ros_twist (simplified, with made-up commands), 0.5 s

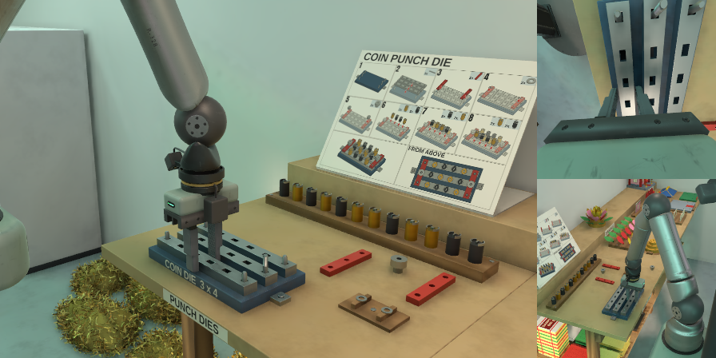R 341 -243 35, 0 0 -100, 100 -1 0, 32. Base. Camera -116 -861 405, 67 69 -29, 72 -69 1

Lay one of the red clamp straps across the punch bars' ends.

twist: {linear: {x: 0.043, y: -0.024, z: 0.081}, angular: {x: 0.00, y: 0.00, z: 0.31}}
gripper: {position: 0.032}
cmd_vel: {linear: {x: 0.000, y: 0.000}, angular: {z: 0.000}}
